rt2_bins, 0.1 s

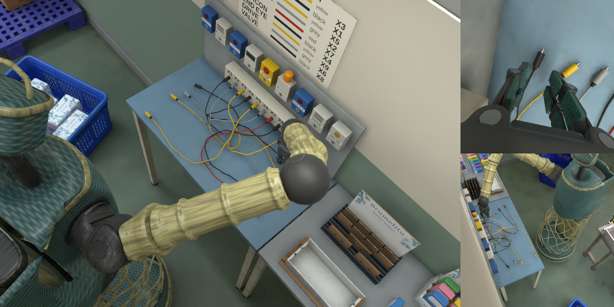R 746 -409 912, 10 -3 -99, -98 16 -10, 36. Base. Camera -40 -597 2272, 43 24 -87, 58 -81 6

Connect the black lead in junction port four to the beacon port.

0 130 127 121 128 128 128 196 128 128 128
